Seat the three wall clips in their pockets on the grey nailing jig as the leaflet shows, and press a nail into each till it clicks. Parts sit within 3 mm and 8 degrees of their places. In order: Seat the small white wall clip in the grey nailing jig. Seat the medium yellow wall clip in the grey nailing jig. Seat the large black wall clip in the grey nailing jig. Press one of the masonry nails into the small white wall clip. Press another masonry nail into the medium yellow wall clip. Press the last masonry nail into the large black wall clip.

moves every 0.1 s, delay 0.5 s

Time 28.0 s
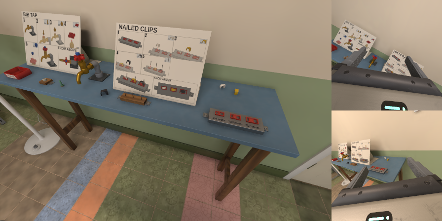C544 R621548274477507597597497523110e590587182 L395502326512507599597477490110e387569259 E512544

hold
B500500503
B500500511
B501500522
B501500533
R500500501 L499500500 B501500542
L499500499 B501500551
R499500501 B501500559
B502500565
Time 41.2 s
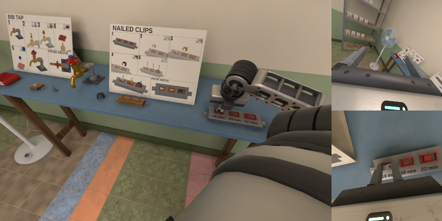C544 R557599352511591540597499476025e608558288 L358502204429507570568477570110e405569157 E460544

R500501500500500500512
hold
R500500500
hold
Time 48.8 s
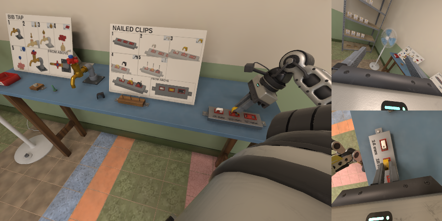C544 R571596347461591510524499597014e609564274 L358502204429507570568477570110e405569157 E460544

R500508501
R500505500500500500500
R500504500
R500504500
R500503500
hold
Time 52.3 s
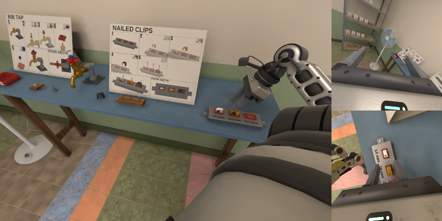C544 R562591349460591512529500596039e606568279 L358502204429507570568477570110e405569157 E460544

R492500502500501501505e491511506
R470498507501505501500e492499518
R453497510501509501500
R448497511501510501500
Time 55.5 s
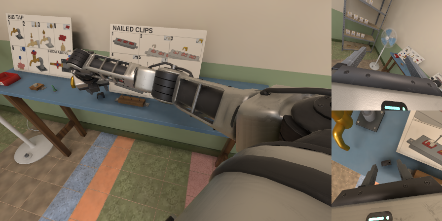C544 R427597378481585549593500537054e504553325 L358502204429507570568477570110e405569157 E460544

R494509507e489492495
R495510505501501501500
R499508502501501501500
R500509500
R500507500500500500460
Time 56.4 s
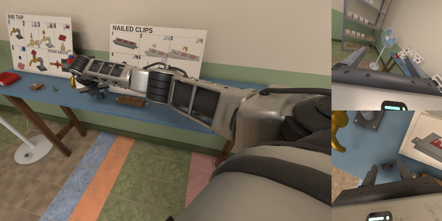C544 R425602380481585549593500536054e501552323 L358502204429507570568477570110e405569157 E460544

R500501500500500500490
hold
hold
hold
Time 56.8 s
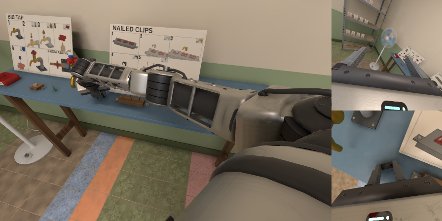C544 R425604380481585549593500536033e500553322 L358502204429507570568477570110e405569157 E460544

R500496500
R501491500
R507485499500501500500
R515481497500502500500
R527479495500503500500
R537478493499503500500
R544479491499504500500
R547482490499505499500
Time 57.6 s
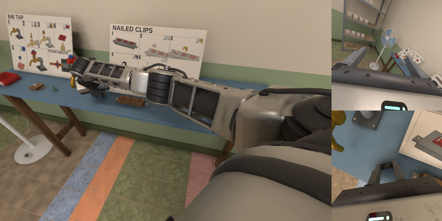C544 R425602380481585549593500536033e501552323 L358502204429507571568477570110e405569157 E460544

R549484490500505499500
R550486490500506499500
R550487490499506500500
R550489489499506500500
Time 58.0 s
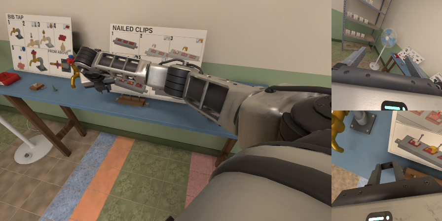C544 R436593378482585550595501532033e515553330 L358502204429507571568477570110e405569157 E460544

R551491489499506499500
R552493489499506499500
R552493489500506500500
R552495489500506500500
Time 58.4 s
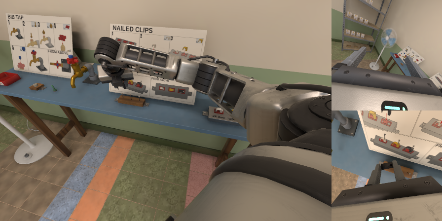C544 R457585373487584552597500525033e535554335 L358502204429507571568477570110e405569157 E460544

R552497489499506499500
R551497489499507499500
R551498489499507499500
R552500489500506500500
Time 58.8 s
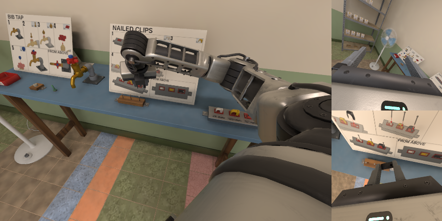C544 R480581368491585552599501516033e555552335 L358502204429507571568477570110e405569157 E460544

R552501489500506500500
R552502489499506500500
R551503489499506500500
R551504488500506500500
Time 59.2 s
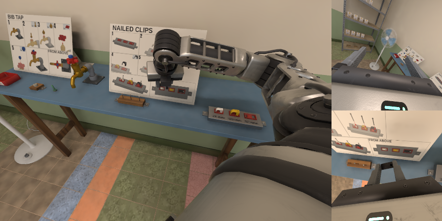C544 R503579363496585553600500507033e575546330 L358502204429507571568477570110e405569157 E460544

R551506488500506500500e523456454
R551507488500506499500
R551508489500505500500
R550510489499505500500
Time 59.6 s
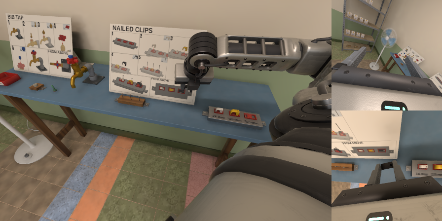C544 R526579358501585553600500497033e596531317 L358502204429507571568477570110e405569157 E460544

R549511489499505500500
R548512489500505499500
R543513490500504499500
R536514491500504500500
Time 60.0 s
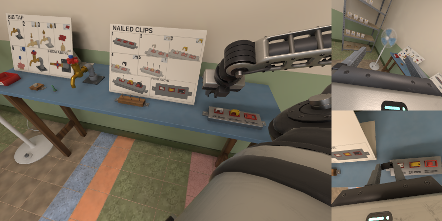C544 R548582353506585553599500488033e607511297 L358502204429507570568477570110e405569157 E460544

R529514493500503500500
R523513495500502500500
R514512497
R506511498
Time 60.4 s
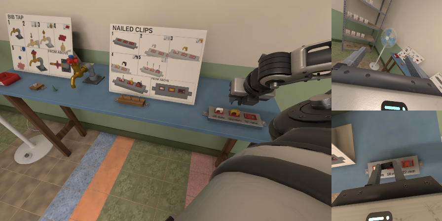C544 R570587348510585552598500481033e609500279 L358502204429507570568477570110e405569157 E460544

R501507499
hold
hold
hold
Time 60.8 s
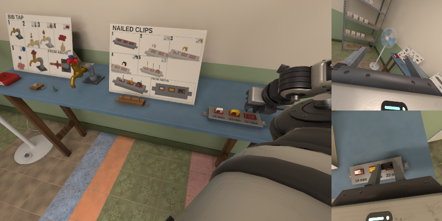C544 R584593345512585552597500477033e610499273 L358502204429507571568477570110e405569157 E460544

hold
R500504500500501500500
R499508500
R499507500
R500505500
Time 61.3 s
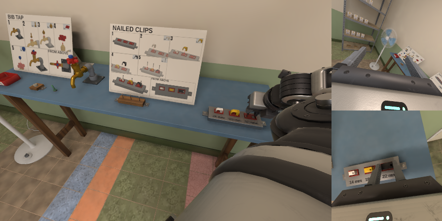C544 R585596345512585551597500476033e611501273 L358502204429507570568477570110e405569157 E460544

R500505500
R500505500
hold
hold
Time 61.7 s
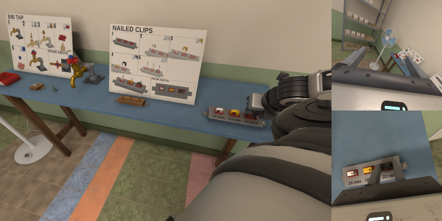C544 R585598344513585551597500476033e611503274 L358502204429507571568477570110e405569157 E460544

R501501500500500500512
hold
hold
hold
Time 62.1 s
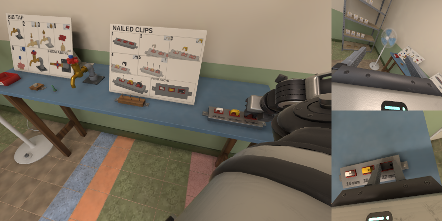C544 R585600345513585552597500476033e612505275 L358502204429507571568477570110e405569157 E460544

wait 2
R500490500
R498481500500500500494
R492481502500499500500
R484485506499497500489
R472489511499495500500
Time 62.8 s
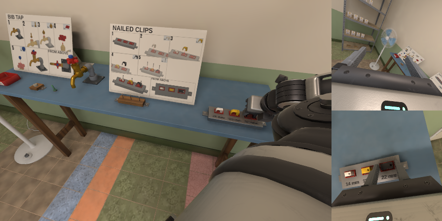C544 R585600345513585552597500475045e612505275 L358502204429507570568477570110e405569157 E460544

R460494513498493500493
R452497514498492500500
R449498515498491500500
R448499514498490501500
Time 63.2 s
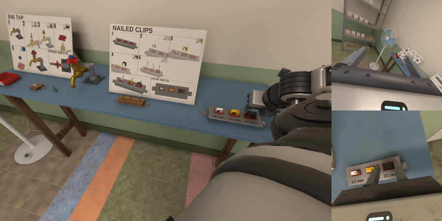C544 R584594345512585552597500476039e611501273 L358502204429507570568477570110e405569157 E460544

R447500512498490501500
R447501511498490500500
R447501511498490500500
R447500510498489500500
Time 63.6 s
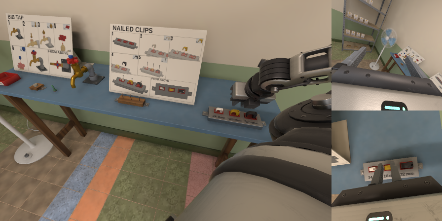C544 R567590350508586550599500486020e610504284 L358502204429507570568477570110e405569157 E460544

R447500510498489500500
R447500509498490500500
R447500508498490500500
R446499508499490500500
